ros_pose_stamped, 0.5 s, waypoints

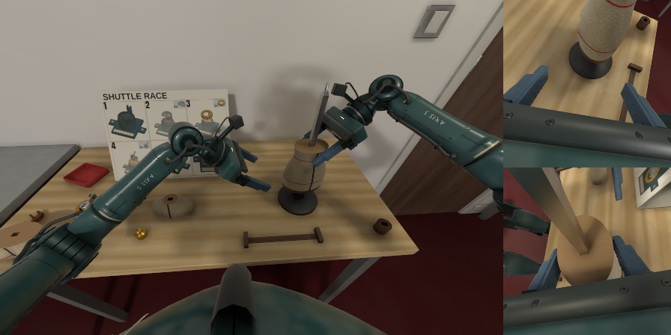R 483 -180 195, -17 75 -64, 98 21 -1, 70. L 472 -48 142, 15 -75 -64, -98 -20 0, 105. Base. Head -4 42. Camera 113 -6 486, 74 -5 -67, -7 -100 0
right_pose: {position: {x: 0.4826, y: -0.1802, z: 0.1945}, orientation: {x: -0.572, y: -0.703, z: -0.263, w: 0.331}}
right_gripper: {position: 0.0702}
left_pose: {position: {x: 0.4725, y: -0.0484, z: 0.1421}, orientation: {x: 0.701, y: -0.574, z: 0.329, w: 0.267}}
left_gripper: {position: 0.1049}
base: {forward: 0.0000, left: 0.0000, turn_left: 0.000}
head: {pan: -0.067, tilt: 0.736}

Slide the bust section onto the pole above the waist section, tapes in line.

right_pose: {position: {x: 0.4847, y: -0.1906, z: 0.2046}, orientation: {x: -0.572, y: -0.703, z: -0.263, w: 0.331}}
right_gripper: {position: 0.0972}
left_pose: {position: {x: 0.4721, y: -0.0484, z: 0.1427}, orientation: {x: 0.701, y: -0.575, z: 0.329, w: 0.266}}
base: {forward: -0.0001, left: 0.0000, turn_left: 0.000}
